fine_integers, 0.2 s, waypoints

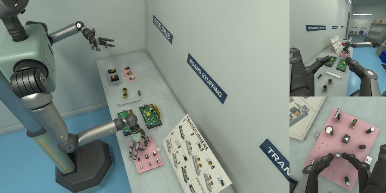R 518 -377 45, 21 -35 -91, -86 -50 0, 20, tips 0 -20 145, 23 102 129, 0 18 147, -23 103 129. L 429 293 410, 33 -94 -9, -94 -33 -1, 39, tips 0 29 145, 23 -99 132, 0 -28 146, -23 -99 132. Base. Camera 346 -901 1125, 22 64 -73, 94 -33 0
51796,-37665,4548,24994,-14352,5368,2002,0,-1978,14519,2303,10222,12939,0,1794,14678,-2303,10290,12857,42918,29328,40952,15285,-10901,14025,3919,0,2933,14465,2303,-9886,13247,0,-2756,14635,-2303,-9882,13250,0,0,0

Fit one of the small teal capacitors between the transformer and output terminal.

51798,-37634,3795,24999,-14352,5370,2030,0,-2071,14508,2303,10251,12914,0,1862,14687,-2303,10298,12847,42931,29318,40950,15281,-10900,14027,3949,0,3030,14456,2303,-10301,12836,0,-2739,14637,-2303,-10299,12838,8,3,0
